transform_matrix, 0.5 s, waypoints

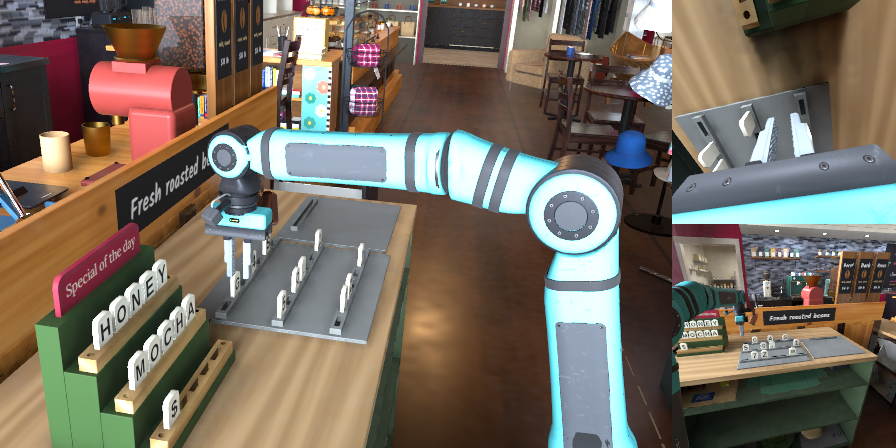R 717 123 109, 0 1 -100, 91 41 0, 20. Base. Camera -20 912 624, 52 -77 -36, -82 -57 5
matrix: -0.409 0.913 -0.003 0.717 0.913 0.409 0.007 0.123 0.008 0.000 -1.000 0.109; gripper: 0.020
base: 0.000 0.000 0.000

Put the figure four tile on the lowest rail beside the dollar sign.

matrix: -0.408 0.913 -0.001 0.821 0.913 0.408 0.001 -0.031 0.001 0.000 -1.000 0.085
